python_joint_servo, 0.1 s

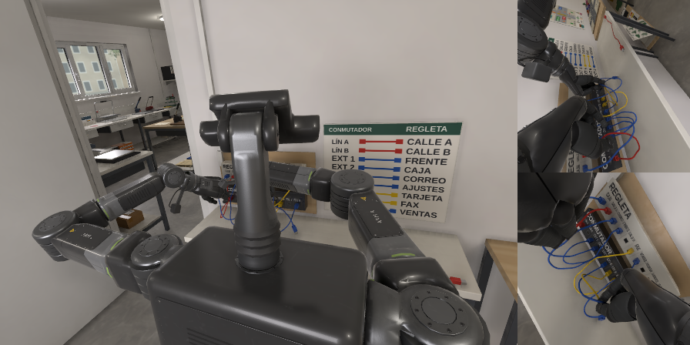R joints 102 -19 -88 61 59 -82 56, 512 217 986, 8 -19 -98, 93 38 0, 0, tips 15 40 125, 17 52 126, 7 44 74, -10 40 66, -21 39 59. L joints 100 91 -82 119 97 -48 -56, 459 372 1025, 61 22 -76, -34 94 0, 9, tips 15 -30 124, 15 -64 125, 7 -44 75, -10 -40 66, -21 -39 60. Torso joints 246. Base. Camera -254 -143 1456, 84 40 -36, 40 -91 -10
right.servo_j([1.787, -0.332, -1.538, 1.065, 1.036, -1.428, 0.976])
right.gripper.move(0.000)
right.move_thumb(0.015, 0.040, 0.125)
right.move_index(0.017, 0.052, 0.126)
right.move_middle(0.007, 0.044, 0.074)
right.move_ring(-0.010, 0.040, 0.066)
right.move_little(-0.021, 0.039, 0.059)
left.servo_j([1.737, 1.597, -1.438, 2.080, 1.701, -0.845, -0.985])
left.gripper.move(0.009)
left.move_thumb(0.015, -0.030, 0.124)
left.move_index(0.015, -0.064, 0.125)
left.move_middle(0.007, -0.044, 0.075)
left.move_ring(-0.010, -0.040, 0.066)
left.move_little(-0.021, -0.039, 0.060)
torso.move(0.246)
base.move(0.000, 0.000, 0.000)

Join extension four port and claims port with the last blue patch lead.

right.servo_j([1.789, -0.331, -1.536, 1.071, 1.037, -1.432, 0.980])
right.move_thumb(0.015, 0.047, 0.124)
right.move_index(0.017, 0.048, 0.125)
right.move_ring(-0.010, 0.040, 0.065)
left.move_index(0.015, -0.064, 0.126)
left.move_middle(0.006, -0.044, 0.075)
